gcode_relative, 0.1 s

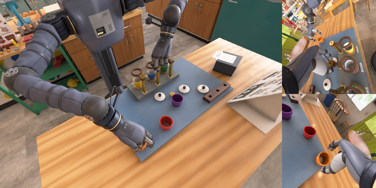R 685 -209 93, 0 0 -100, 86 50 0, 71, tips 15 4 124, 24 90 126, 6 90 125, -10 41 66, -21 39 60. L 485 77 167, 0 0 -100, -39 92 0, 22, tips 16 -27 125, 24 -64 126, 6 -64 126, -10 -42 56, -22 -42 51. Base. Camera 860 -269 589, -54 32 -78, 61 78 -10

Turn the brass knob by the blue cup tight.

T1 G91 G1 X0.0 Y0.0 Z0.0 A0.0 B0.0 C0.0 S70.7
T2 G91 G1 X-0.1 Y0.1 Z0.4 A0.0 B0.0 C7.4 S33.4
T2 M100 (thumb) -0.1 4.5 -0.1
T2 M100 (index) 0.0 -7.0 0.0
T2 M100 (middle) 0.0 -5.0 -0.1
T2 M100 (ring) 0.5 0.5 1.4
T2 M100 (little) -0.4 1.0 1.1
